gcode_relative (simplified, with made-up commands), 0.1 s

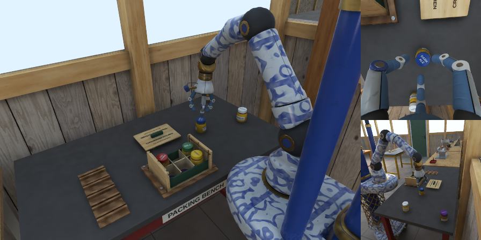R 544 -22 118, -1 15 -99, 84 -54 -9, 54, tips 0 -35 147, 30 17 147, -30 17 147. Base. Camera -234 567 660, 73 -45 -52, -54 -84 -5

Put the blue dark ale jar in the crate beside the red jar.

G91 G1 X0.2 Y-1.1 Z-4.5 A0.0 B0.0 C0.0 S54.0
